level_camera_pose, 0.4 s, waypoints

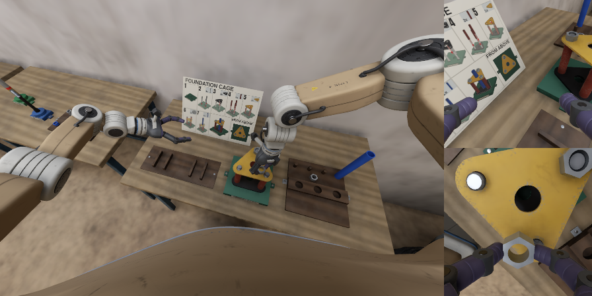R 149 568 268, 0 100 0, 86 0 51, 24, tips 0 -20 145, 0 20 146. L -152 523 424, 81 50 32, 37 0 -93, 83, tips 0 50 146, 0 -50 146. Base. Head -5 57. Camera 775, 0 84 54, 100 0 0
R537642317500600500586500551024t500500500i500500500 L462631356581550532537500407083t500500500i500500500 B500500500 E500500

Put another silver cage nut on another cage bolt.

R520644323500600500554500584009t500516494i500476490 E500499
